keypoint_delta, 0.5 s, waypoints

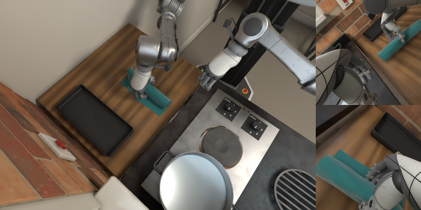R -41 727 381, 22 94 26, -61 35 -71, 41, tips 14 21 134, 25 78 136, 7 77 136, -12 77 131. L 199 623 370, 0 100 0, 76 0 64, 30, tips 15 -27 134, 25 -74 135, 6 -74 135, -11 -75 132. Base. Camera 1620, 0 92 39, 100 0 0

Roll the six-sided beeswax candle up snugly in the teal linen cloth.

R500486500504501506480507478t499493500i500510500m500510500r500511500 L501500500502501504496501497t500501500i500499500m500500500r500500500 B500500500
